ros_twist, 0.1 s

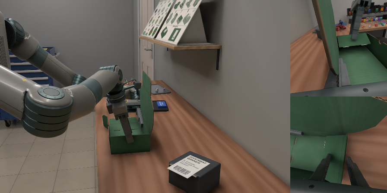R 612 -21 870, 23 21 -95, 14 -97 -18, 48. L 667 153 847, 13 -94 -32, -99 -15 4, 3. Base. Camera 667 -987 1298, 1 96 -27, 100 -1 -1

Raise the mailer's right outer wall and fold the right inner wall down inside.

right_twist: {linear: {x: 0.000, y: 0.000, z: 0.000}, angular: {x: 0.00, y: 0.00, z: 0.00}}
right_gripper: {position: 0.048}
left_twist: {linear: {x: 0.000, y: 0.000, z: 0.000}, angular: {x: 0.00, y: 0.00, z: 0.00}}
left_gripper: {position: 0.001}
cmd_vel: {linear: {x: 0.000, y: 0.000}, angular: {z: 0.00}}
